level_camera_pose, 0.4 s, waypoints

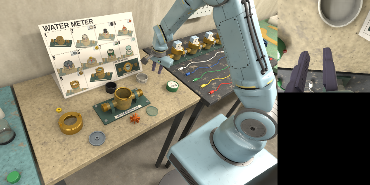R 141 522 719, -1 100 1, -83 -1 56, 24. Camera 579, 8 69 72, 99 -11 0
R535630430499600501417499556024

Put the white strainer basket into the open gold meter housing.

R523630426500600501417499556024
